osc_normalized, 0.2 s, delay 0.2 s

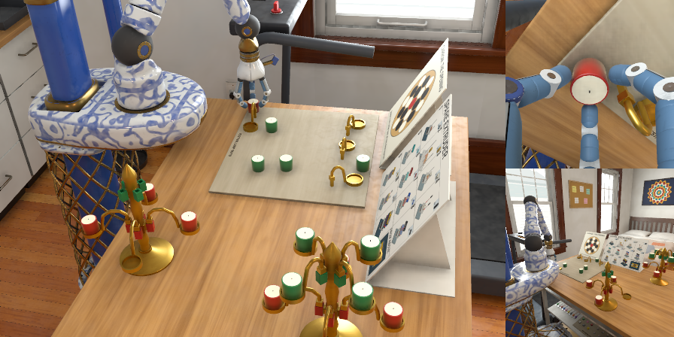R 319 242 46, 0 -1 -100, 27 -96 1, 41, tips 0 -28 147, 25 14 147, -25 14 147. Base. Camera 832 -1457 1050, -24 78 -58, 97 25 -6

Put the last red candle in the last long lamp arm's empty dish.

[0.001, 0.003, -0.002, 0.000, 0.000, 0.000, 0.74, 0.000, 0.015, -0.008, -0.025, -0.010, -0.008, 0.023, -0.013, -0.010, 0.000, 0.000, 0.000]
